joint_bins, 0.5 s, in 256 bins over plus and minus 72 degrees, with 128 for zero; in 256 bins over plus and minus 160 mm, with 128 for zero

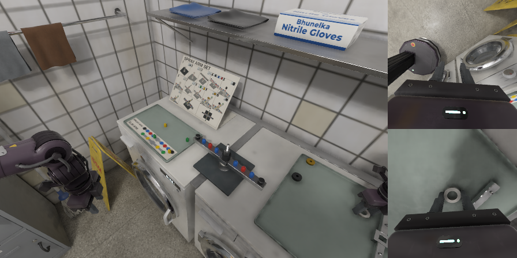R joints 85 62 -122 54 -57 19 -92, 466 -581 16, 0 0 -100, 1 -100 0, 40. L joints 90 81 -111 115 -71 -9 43, 363 370 77, 0 1 -100, 98 18 0, 38. Torso joints 812. Base. Camera 137 9 678, 72 8 -69, 11 -99 0

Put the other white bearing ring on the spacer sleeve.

135 132 130 138 122 122 130 1 128 128 128 128 128 128 128 88 128 128 128 128
